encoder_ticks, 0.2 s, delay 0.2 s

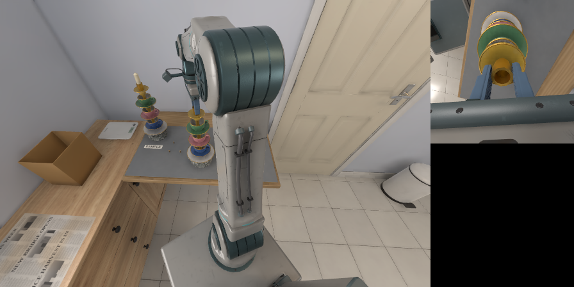R joints 12 9 -1 98 0 73 88, 492 -101 1175, 0 0 -100, 98 -21 0, 28. Torso joints 543. Base. Head -31 48. Camera -9 109 1554, 58 -35 -74, -52 -86 0
2188,2152,2036,3159,2053,2881,3055,28,543,0,0,2048,1695,2590

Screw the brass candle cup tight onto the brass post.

2134,2155,1975,3156,2065,2884,3665,18,543,0,0,2048,1696,2590
